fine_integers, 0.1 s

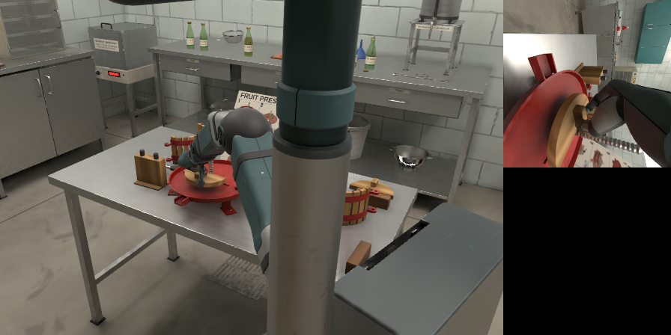R 774 -314 110, 24 -64 -73, 94 34 2, 5, tips 16 33 124, 16 60 125, 7 45 62. Base. Camera -222 376 716, 66 -61 -44, -67 -74 1
77411,-31431,10956,14228,20047,-5476,478,1572,3270,12412,1555,5999,12523,655,4497,6234,0,0,0

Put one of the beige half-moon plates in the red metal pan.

77477,-31558,11044,14228,20047,-5476,0,1741,4802,11899,1877,4433,11941,651,4503,6232,9,0,-1
